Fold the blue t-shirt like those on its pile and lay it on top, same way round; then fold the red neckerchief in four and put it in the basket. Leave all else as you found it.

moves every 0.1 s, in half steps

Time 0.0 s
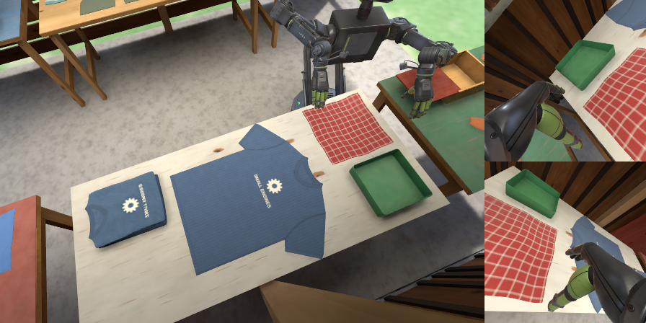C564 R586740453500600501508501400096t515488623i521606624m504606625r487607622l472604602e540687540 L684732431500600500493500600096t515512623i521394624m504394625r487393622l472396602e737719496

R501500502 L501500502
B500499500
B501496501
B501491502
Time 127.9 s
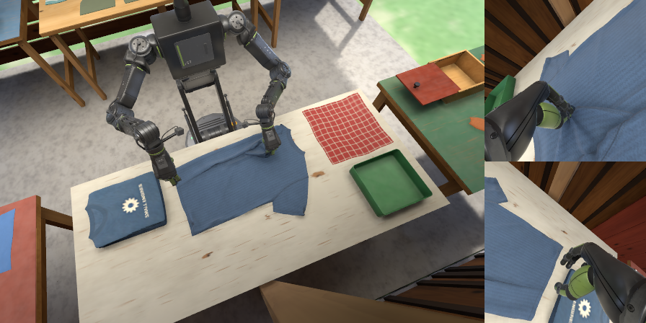C564 R424720345494598517535518408038t515520624i524573625m506573625r490540566l479539559e364701402 L521769393500600500465500594000t515457623i523454624m506450625r490457556l478458551e539732487

hold
hold
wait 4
L500502503
hold
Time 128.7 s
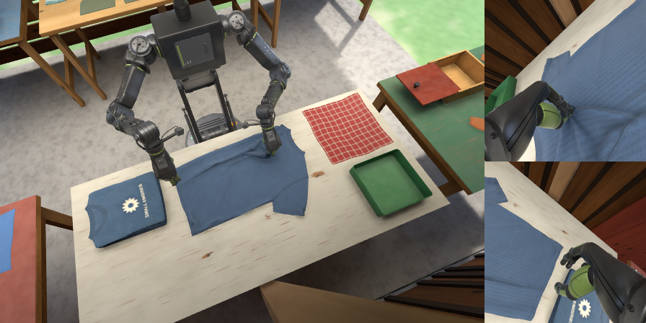C564 R424720345494598517535518408038t515520624i524573625m506573625r490540566l479539559e364701402 L522768392500600500465500594000t515457623i523454624m506450625r490457556l478458551e539732487

hold
hold
L505500493
L510502484
L512502477
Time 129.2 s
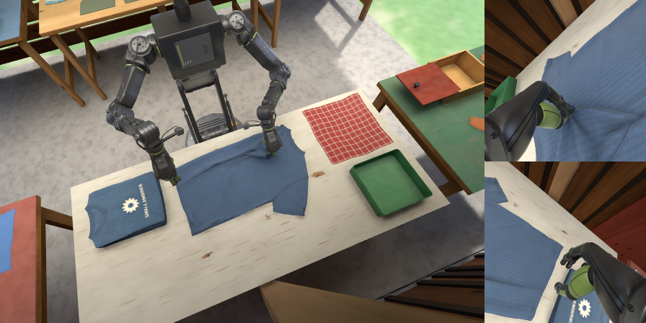C564 R424720345494598517535518408038t515520624i524573625m506573625r490540566l479539559e364701402 L523768390500600500465500594000t515457623i523454624m506450625r490457556l478458551e539731486

L515504474
L515504474498498501500
L513506478
L511508483500500500500
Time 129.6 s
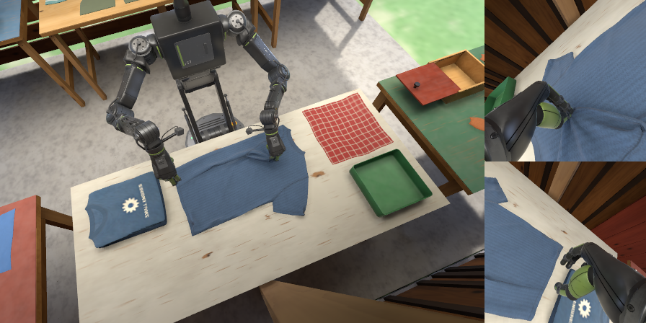C564 R424720345494598517535518408038t515520624i524573625m506573625r490540566l479539559e364701402 L526769384500600500464500593000t515457623i523454624m506450625r490457556l478458551e537731482

L508510485
L508518488
L506526492
L503526495
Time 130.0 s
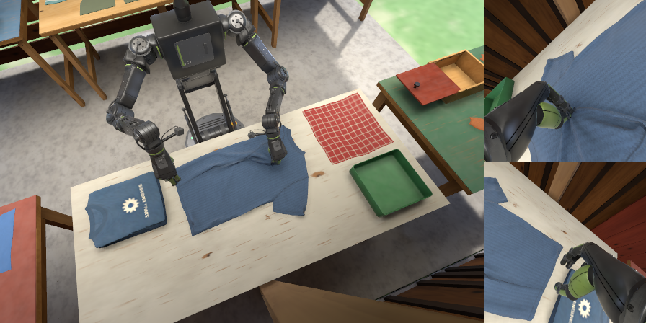C564 R424720345494598517535518408038t515520624i524573625m506573625r490540566l479539559e364701402 L528773381500600500464500593000t515457623i523454624m506450625r490457556l478458551e536731480

L503520497
L503512500
hold
hold
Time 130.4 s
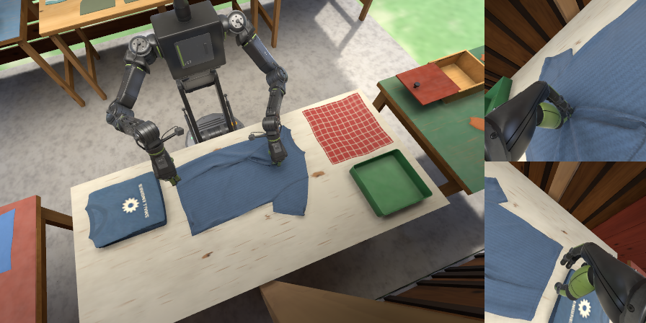C564 R424720345494598517535518408038t515520624i524573625m506573625r490540566l479539559e364701402 L528776381500600500464500593000t515457623i523454624m506450625r490457556l478458551e535732479

L498500501
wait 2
Lt505470483i496513493m499515490r500500501
Lt502489494i500498499m500501496r500501502l501501503
Lt500514501i502482502m501484500r500502505
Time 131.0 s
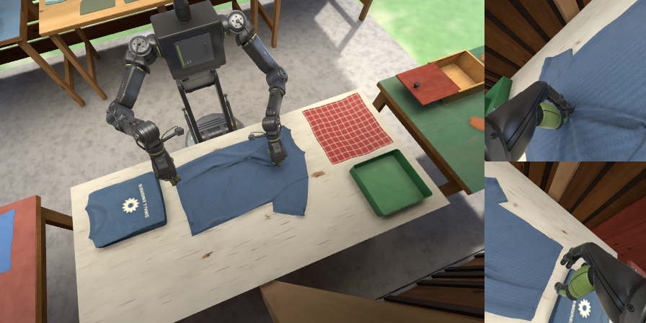C564 R424720345494598517535518408038t515520624i524573625m506573625r490540566l479539559e364701402 L528776381500600500464500593000t516456622i524450625m506447624r490458558l478459553e535732479

Lt500524502i501479501m501478501r500502508l501502507
Lt499528502i501481500m501478501r500501507
Lt500515501i499487500m500489501
Lt500504500m500498500r500500502l500500502
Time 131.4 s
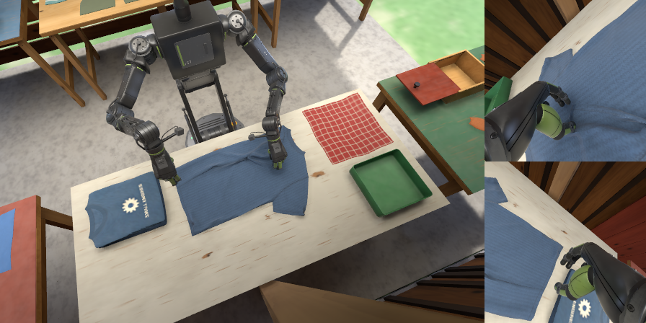C564 R424720345494598517535518408038t515520624i524573625m506573625r490540566l479539559e364701402 L528776381500600500464500593039t515481624i524428626m507425625r490460565l479461559e535732479

Li499497500
hold
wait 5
L500494500
L500482500
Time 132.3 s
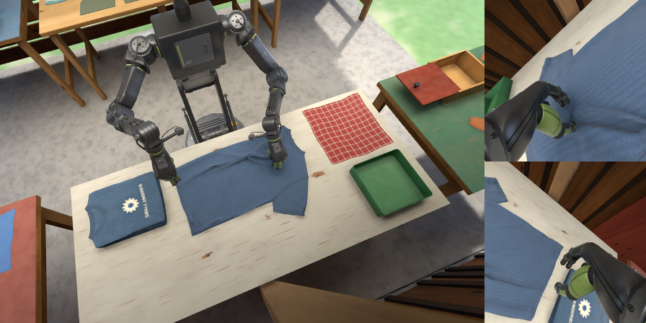C564 R424720345494598517535518408038t515520624i524573625m506573625r490540566l479539559e364701402 L528775380500600500464500593038t515480625i523427625m507427625r490460566l479461560e535731479

L500466497
L502452496
L506442495503502500500
L510438494506506500500e516464479
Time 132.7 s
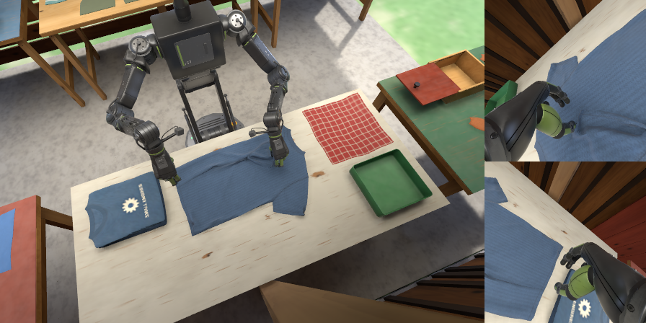C564 R424720345494598517535518408038t515520624i524573625m506573625r490540566l479539559e364701402 L529764379500600501465499594038t515480625i523427625m507427625r490460566l479461560e536728477

L513440497507506502500
L517442499507506502500
L517440499505506503500
L516440500505508503500
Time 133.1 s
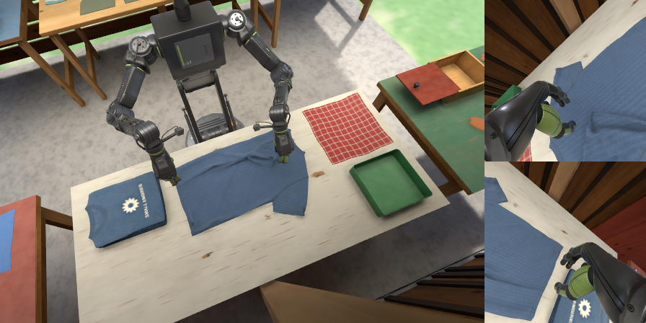C564 R424720345494598517535518408038t515520624i524573625m506573625r490540566l479539559e364702402 L533751379498600506470494595038t515480625i523427625m507427625r490460566l479461560e539720473

L515442503507508502500
L514440504507506502500
L511440504507506502500
L508440504506506500500
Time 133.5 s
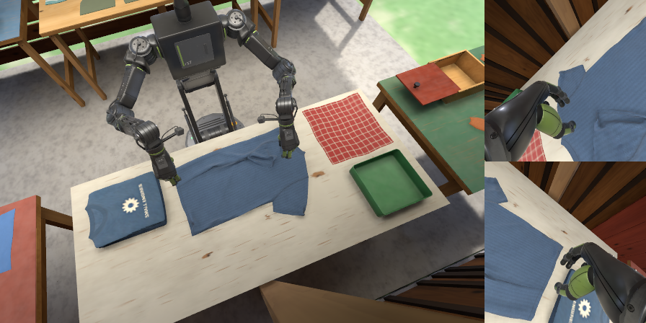C564 R424720345494598517535518408038t515520624i524573625m506573625r490540566l479539559e364702402 L536738379497599511475488596038t515480625i523427625m507427625r490460566l479461560e541713470

L508448504504504502500
L505462503504504502500
L503476503
hold
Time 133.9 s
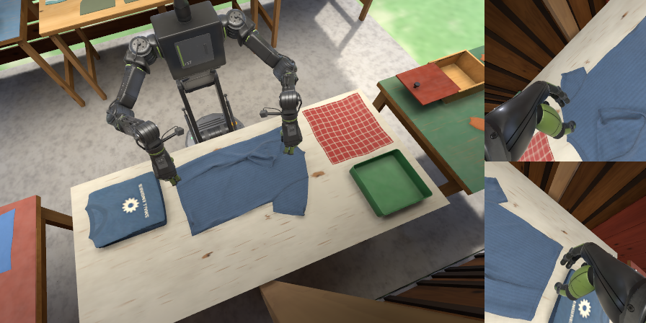C564 R424720345494598517535518408038t515520624i524573625m506573625r490540566l479539559e364702402 L537730380497599513478486597038t515480625i523427625m507427625r490460566l479461560e541708467

hold
hold
B502500500
B510499500
B520499499
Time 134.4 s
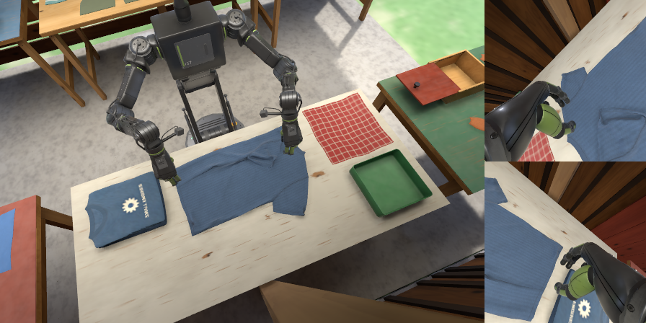C564 R424720344494598516535517408038t515520624i524573625m506573625r490540566l479539559e364702400 L537730379497599513478486597038t515480625i523427625m507427625r490460566l479461560e542708465

B530498499
B539498499
B545497499
B547497498
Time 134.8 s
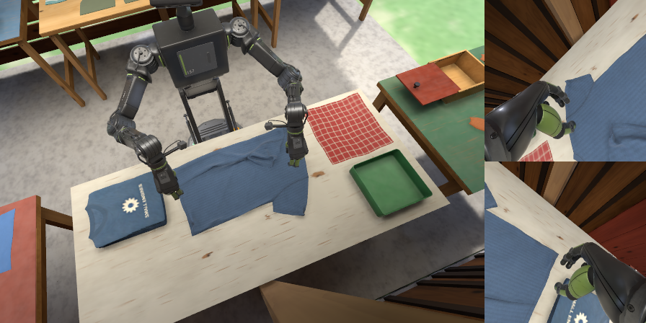C564 R429720328494598517534517408038t515520624i524573625m506573625r490540566l479539559e369702385 L542730363497599513478486597038t515480625i523427625m507427625r490460566l479461560e546708450

B547497499
B545498499
B540498499
B534498499
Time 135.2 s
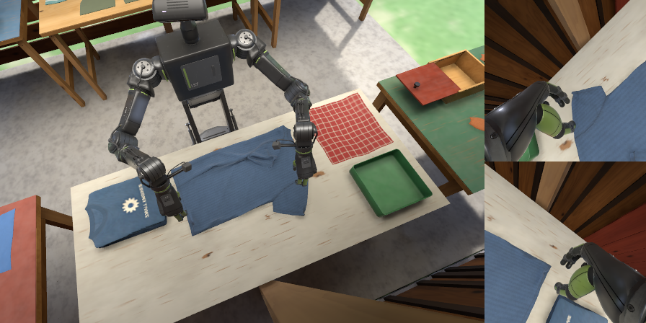C564 R434720309494598517534518408038t515520624i524573625m506573625r490540566l479539559e374702366 L547730343497599514479486597038t515480625i523427625m507427625r490460566l479461560e552708431

B525498499
B515499499
hold
hold
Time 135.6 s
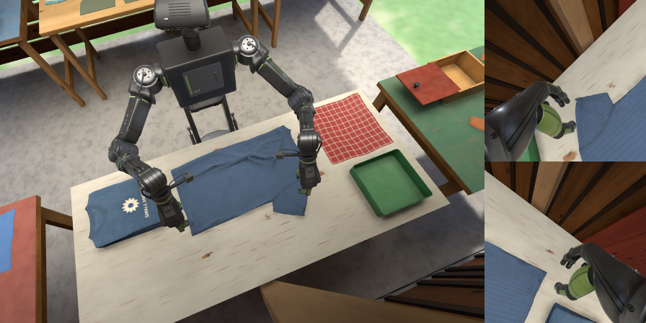C564 R436720302494598517534518408038t515520624i524573625m506573625r490540566l479539559e376702359 L549730335497599514479486597038t515480625i523427625m507427625r490460566l479461560e555708423

hold
hold
hold
hold
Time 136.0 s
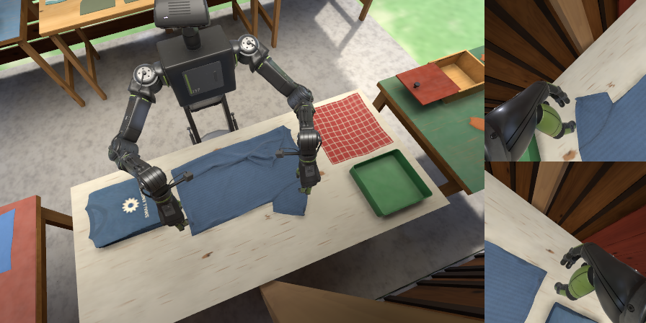C564 R436720302494598517534518408038t515520624i524573625m506573625r490540566l479539559e376702360 L549730336497599514479486597038t515480625i523427625m507427625r490460566l479461560e554708423

hold
hold
hold
hold
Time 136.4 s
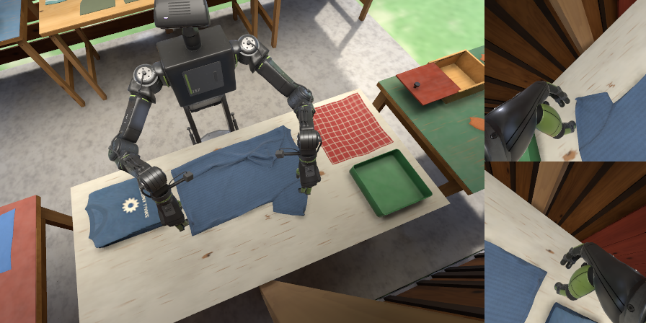C564 R436720302494598517534518408038t515520624i524573625m506573625r490540566l479539559e376702360 L549730336497599514479486597038t515480625i523427625m507427625r490460566l479461560e554708423

R500522500497500500500t500505500i500495500m500495500 L502516490497506500500t500494500i500505500m500505500
R500546497496500498500 L505532478494514500500
R500570494493500498500t500505500i500495500 L505550469492520499500t500498500i500502500m500502500
R499584493492500496500t500505499 L507562465492526499500t500491498i500504499m500504499r500500499l500500499
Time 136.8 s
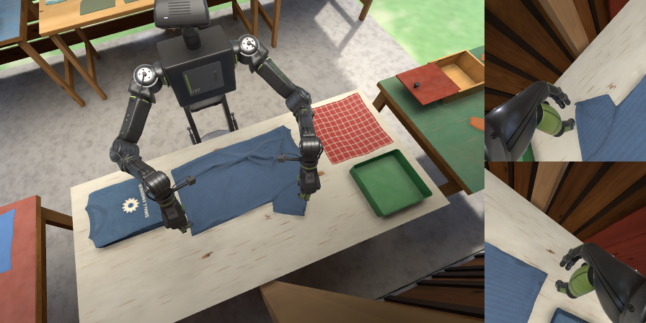C564 R436731301496599513534514407028t515525624i524568625m506568625r490540566l479539559e374706361 L550738330499600510490490599029t515475625i523431625m507431625r490460566l479461559e553710422

R499592496492498496500t501514496i499493498m500494498r500500498l500500498 L507570465489528499500t500499500i500501500m500501500r500500501l501500500
R499590496490498498500t500505499i500497499m500498499r500500499l501500500 L505570469489526499500t500491498i500504499m500505499r500500499l500500499
R497590497490500498500t501510498i499494499m500494499r500500498l500500498 L505572475489526499500t500503501i500499501m500499501r500500501l500500501
R497592500490500498500t499493502i500504501m500502501r500500501l500500501 L505576478489526499500m500499500
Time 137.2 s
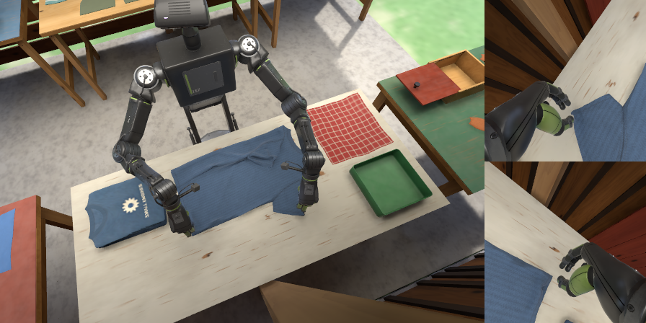C564 R436751299498600506535507407013t516535622i523562624m506563624r490540564l479539558e371716367 L552754323500600502511498599022t515470624i524433625m507433625r490460566l478461559e548714420

R496592501492500496500i500504501 L504578483493522501500
R496590501492500496500 L503576485497516500500
R496576501493500498500r500500501e493526519 L501566489499510498500
R498554504493500498500e495516512 L499550493499506498500
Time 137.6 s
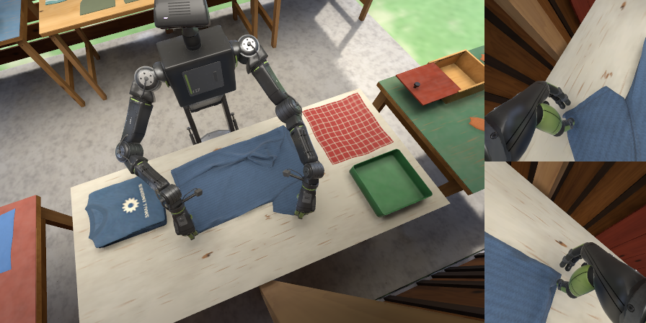C564 R436769299499600501535501407024t515527624i523567625m506566625r490540566l478539559e369724372 L552769319500600500522500598027t515474625i524432626m507432625r490460566l478461560e541715415

R497528503 L502526499499504498500
R500510503
L500500503
hold
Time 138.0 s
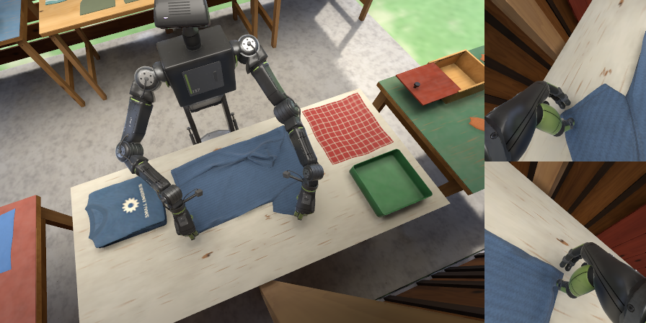C564 R436771299500600500535500406024t515527624i523567625m506566625r490540566l478539559e369725373 L552771319500600500523500597027t515474625i524432626m507432625r490460566l478461560e540715414

hold
hold
hold
R501498502
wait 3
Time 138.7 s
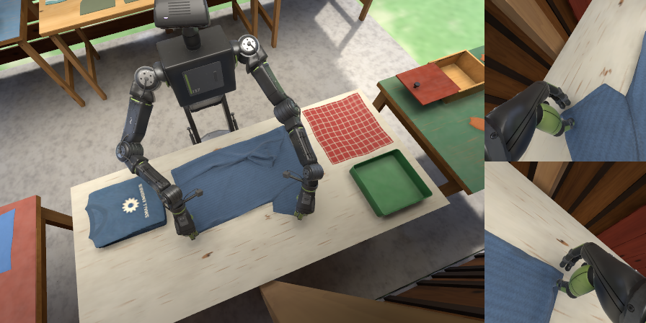C564 R436771299500600500535500406024t515527624i523567625m506566625r490540566l478539559e369725372 L552771319500600500523500597027t515474625i524432626m507432625r490460566l478461560e540715414

R500506503 L500506503
R500516503 L500516506
R501526504 L501522507
R504526505 L501524507
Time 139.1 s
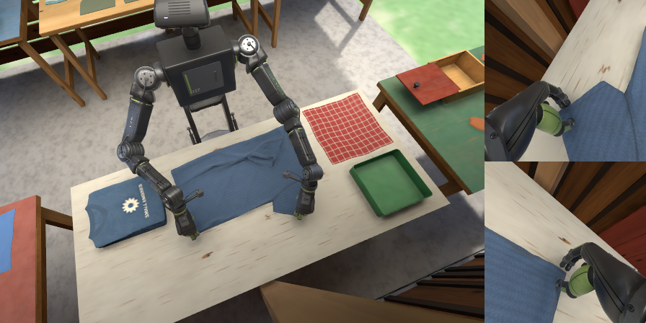C564 R436775299500600500535500406024t515527624i523567625m506566625r490540566l478539559e369726373 L552775320500600500523500597027t515474625i524432626m507432625r490460566l478461560e539716414

R502526506 L499524508
R501526504 L499524508
R501522504 L500520506
R501512502 L500514503
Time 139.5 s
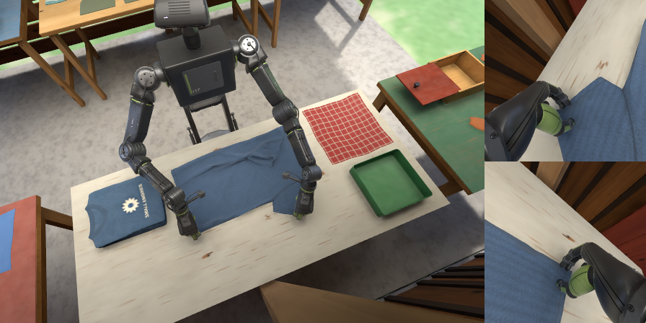C564 R436779300500600500535500406024t514528624i523567625m506566625r490540566l478539559e370728374 L552778320500600499523501597027t515474625i523433626m507432625r490460566l478461560e538717414

R500508500 L500512506501500502500
R501508502
L500510506
Rt501500500 Li501500500
Rm500501501 Lm500500501
Rt502500501
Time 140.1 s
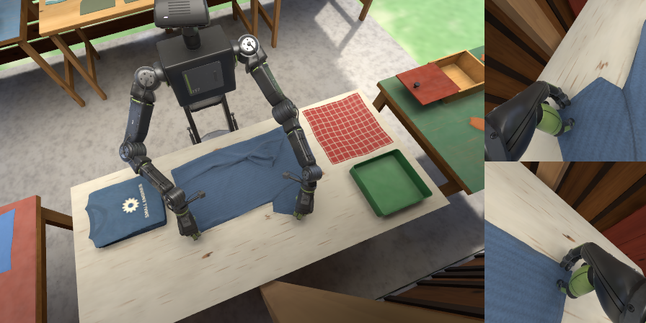C564 R437779300500600500535500406025t514527624i523567625m506566625r490540566l478539559e371728374 L552778320500600499523501597026t515474625i524433625m506432625r490460566l478461560e538717414

R498506501 Lm499500501
L498508504
Rt502500500 Lt500501499
Rt502500500 Lm500499500
Li500499499
hold
Rt503500500 Lt500500501
Rt501506500i500496500m500495500 Lt500497501i500502501m500504501
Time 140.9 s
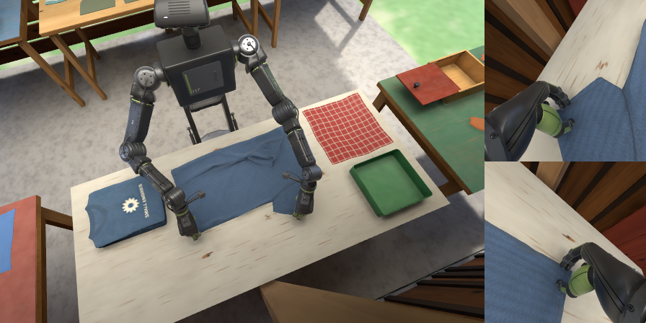C564 R437779300500600500535500406025t515527625i523567625m506566625r490540566l478539559e371728374 L552778320500600499523501597027t515475624i524432624m506433625r490460566l478461560e538717414

L501508504m500504500
Ri500495500m500495500 Lt500495500i500503501m500505500
R500506503t500506500i500495500m500495500 L500510506t500494500i500505500m500505500
Rt500506500i500495500m500495500 Li500506500m500505500
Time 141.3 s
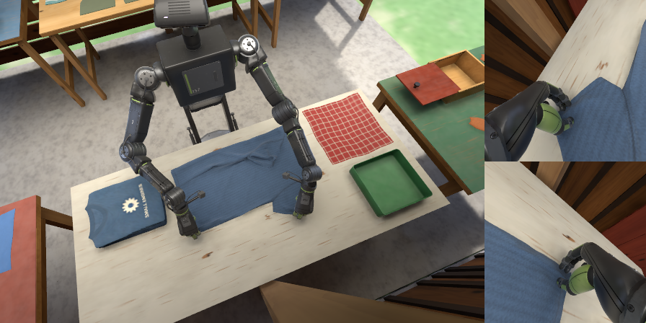C564 R437779300500600500535500406014t515532625i523561625m506560626r490540566l478539559e371728374 L552778320499600499523501597018t515470625i524436626m506438625r490460566l478461560e538717413

Rt500506500i500495500m500495500 Lt500495500i500506500m500505500
Rt500507499i500495500m500494500 Lt500494500i500506500m500505500
Rt500508499i500495500m500494500 Lt500494500i500506500m500505500
Rt501508499i500494500m500494500 L501508504t500494500i500506500m500505500
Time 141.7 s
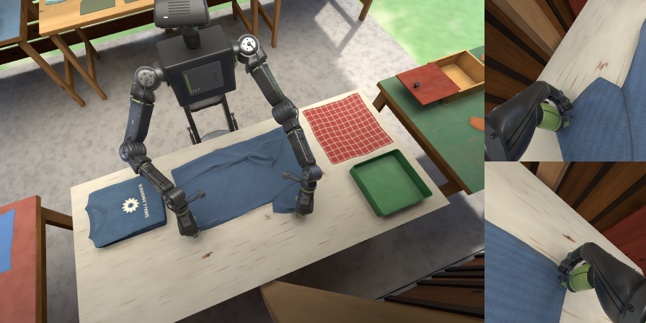C564 R437779300500600500535500406003t514537625i524555626m506554626r490540566l478539559e371728374 L552778320499600499523501597006t515465625i524443626m506444625r490460566l478461560e538717414

Ri500494499m500494499 Lt500493499i500506500m500505500
R497508503t500506499i500494499m500494499 Lt500493499i499506500m500505500
R497508503t500502499i500494499m500496499 Lt500493499i499506499m500505500
Rm500498499 Lt500492499i499506498m500506499
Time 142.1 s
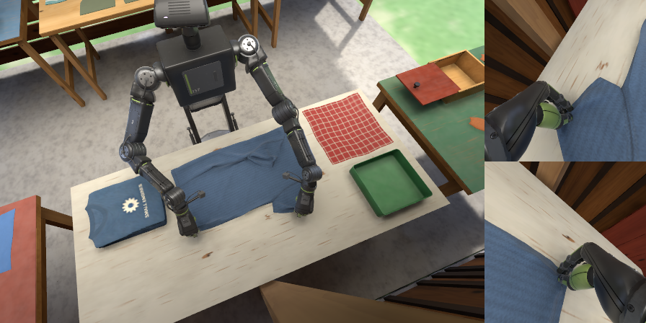C564 R437779300500600500535499406000t515537625i524550626m507551626r490540566l478539559e370728374 L552778320500600499523501597000t515463626i524449626m506448626r490460566l478461560e538717413

Rt502518494i498494497m499491495r500500499l501500499 Lt501492498m500503499
Rt504532486i496488494m498485491r500500497l501500497 Lt502478492i497510496m499509495r500500498l501500498
R498506504t506543477i494483491m497480487 Lt504465484i495516493m498515491r500500497
Ri494484491r500500497 Lt506458476i493521490m498519487l501500497
